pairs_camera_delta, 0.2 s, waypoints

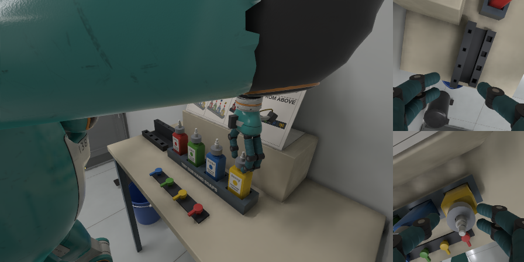R 121 78 489, 0 90 43, 32 41 -85, 49, tips 0 -34 145, 12 32 146, -12 32 146. L -151 -171 815, 1 90 44, -59 36 -72, 50, tips 0 34 145, 12 -33 146, -12 -33 147. Base. Camera 427, 0 -90 -44

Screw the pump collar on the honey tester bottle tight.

R: position x=+0 y=+0 z=+0 rotation rx=+0.2 ry=-26.5 rz=-12.9 grip=-1 thumb thumb_x=+0 thumb_y=+0 thumb_z=+0 index index_x=+0 index_y=+1 index_z=+0 middle middle_x=+0 middle_y=+1 middle_z=+0 | L: position x=+0 y=+0 z=+0 rotation rx=+0.0 ry=+0.4 rz=+0.2 grip=+1 thumb thumb_x=+0 thumb_y=+1 thumb_z=+0 index index_x=+0 index_y=+0 index_z=+0 middle middle_x=+0 middle_y=-1 middle_z=+0 | base forward=+0 left=+0 turn_left=+0.0
